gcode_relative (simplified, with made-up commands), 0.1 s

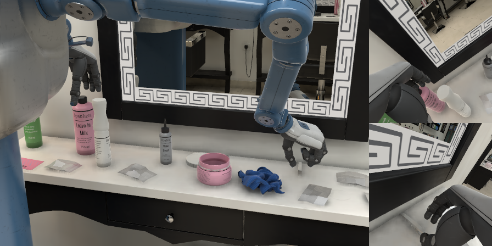R 522 -773 59, 29 2 -96, 38 -92 9, 34, tips 21 39 176, 34 94 178, 9 94 178, -14 57 94, -30 55 85. L 414 -52 272, 0 0 -100, -100 0 0, 136, tips 21 15 175, 30 -148 177, 6 -149 178, -18 -150 173, -40 -147 146. Camera -983 -801 746, 90 26 -35, 27 -96 -1

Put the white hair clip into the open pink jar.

T1 G91 G1 X0.0 Y0.0 Z0.0 A0.0 B0.0 C0.0 S33.9
